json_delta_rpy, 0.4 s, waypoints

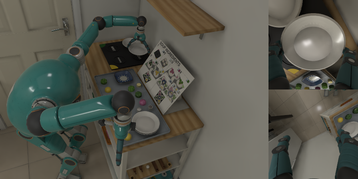R 470 -406 312, 0 0 -100, 0 100 0, 126, tips 0 -75 146, 12 74 147, -12 74 147. L 471 590 85, -1 0 -100, 95 -31 -1, 126, tips 0 86 138, 12 -85 139, -12 -86 140. Base. Camera 513 -860 1039, -2 72 -69, 99 10 7

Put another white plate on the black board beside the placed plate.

{"right": {"position": {"x": -0.3, "y": -0.2, "z": 0.1}}, "left": {"position": {"x": 7.9, "y": 7.2, "z": -23.6}, "rotation": {"roll": 0.7, "pitch": -0.1, "yaw": 0.0}, "thumb": {"thumb_x": 0.0, "thumb_y": -12.3, "thumb_z": 5.6}, "index": {"index_x": 0.0, "index_y": 7.5, "index_z": 3.8}, "middle": {"middle_x": 0.0, "middle_y": 10.4, "middle_z": 4.8}}, "base": {"forward": -0.2, "left": 0.0, "turn_left": 0.0}}
